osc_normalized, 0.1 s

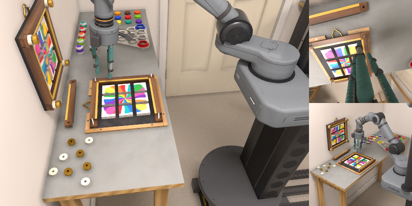R 634 -171 93, 11 0 -99, 54 -84 6, 46. Camera 544 667 700, -9 -72 -69, -99 12 0

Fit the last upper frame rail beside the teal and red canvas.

[0.139, 0.065, 0.001, -0.047, -0.054, 0.295, 0.24]
